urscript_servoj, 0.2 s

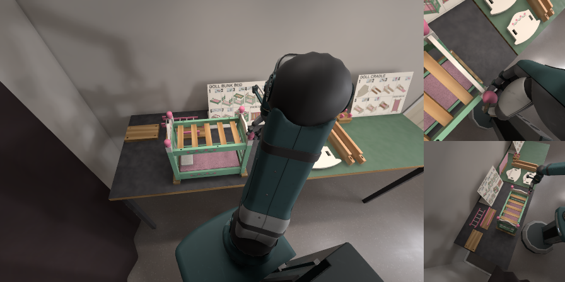R joints 42 10 117 53 63, 381 -243 339, 16 58 -80, -21 -77 -60, 23, tips 15 27 124, 22 65 125, 4 65 125. Torso joints 727. Base. Camera 9 139 895, 57 -29 -77, -45 -89 0
servoj([0.7388, 0.1812, 2.0393, 0.9194, 1.0928])
rq_move(193)
set_thumb([0.015, 0.027, 0.124])
set_index([0.022, 0.065, 0.125])
set_middle([0.004, 0.065, 0.125])
set_torso([0.727])
set_base([0.000, 0.000, 0.0000])

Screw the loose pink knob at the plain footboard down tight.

servoj([0.7266, 0.1301, 2.1054, 0.9044, 1.6340])
rq_move(232)
set_thumb([0.016, 0.042, 0.120])
set_index([0.021, 0.058, 0.123])
set_middle([0.004, 0.061, 0.123])
set_base([0.000, 0.000, -0.0006])
